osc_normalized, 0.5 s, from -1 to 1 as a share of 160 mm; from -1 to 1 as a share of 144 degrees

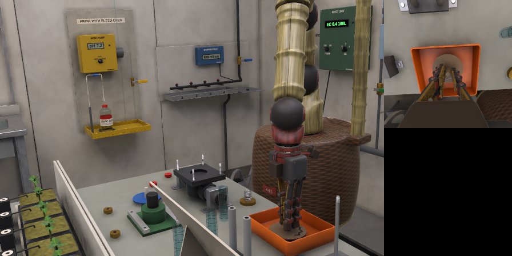R 442 275 44, -1 0 -100, -21 -98 0, 18. Camera 1183 867 513, -59 -78 -23, -79 61 -5

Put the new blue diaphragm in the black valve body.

[0.002, 0.003, 0.037, 0.000, 0.000, 0.000, 0.54]
